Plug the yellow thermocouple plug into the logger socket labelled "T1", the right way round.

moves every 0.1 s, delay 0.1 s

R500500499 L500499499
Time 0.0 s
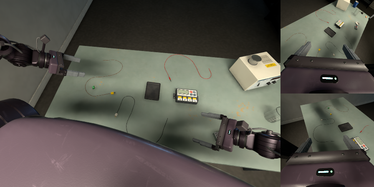C561 R561645292427554542545492589110e627560203 L431627357576560526544482412110e380576265

B500501497
B499503489
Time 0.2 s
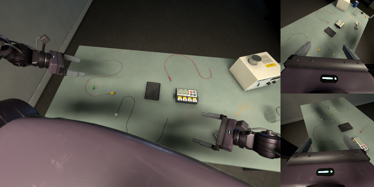C561 R561646292427554542545492589110e627561203 L431627358576560526544482412110e379575265

B497506477
R500499498 L500499498 B495509466
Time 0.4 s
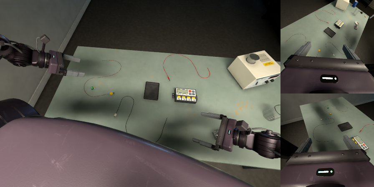C561 R561646292427554542545492589110e628561205 L431627357576560526544482412110e379575263

B495512456
B494514448
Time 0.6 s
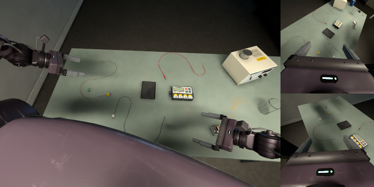C561 R561645292427554542545492589110e628560206 L431627357576560526544482412110e379576263

B493516440
B492518433
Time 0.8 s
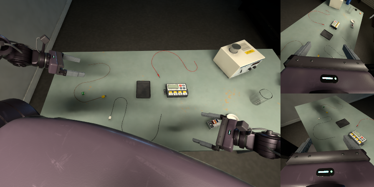C561 R561645292427554542545492589110e627560203 L431627357576560526544482412110e379576265

B492519428
B492520426
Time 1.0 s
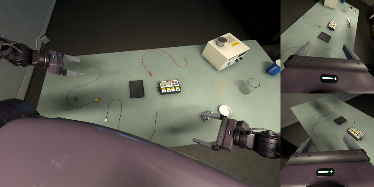C561 R561645292427554542545492589110e629560207 L431627358576560526544482412110e379575262

B492521424
B492521424
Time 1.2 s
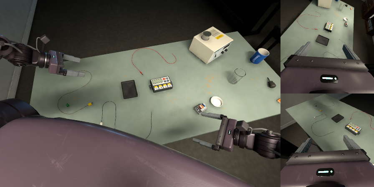C561 R561645292427554542545492589110e627560203 L431627358576560526544482412110e379575265

B492520425
B492519429
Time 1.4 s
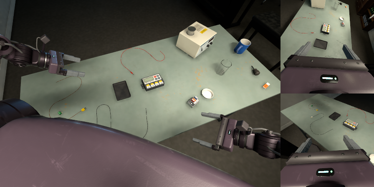C561 R561645292427554542545492589110e628561203 L431627358576560525544482412110e380575265

B492518435
B493516441
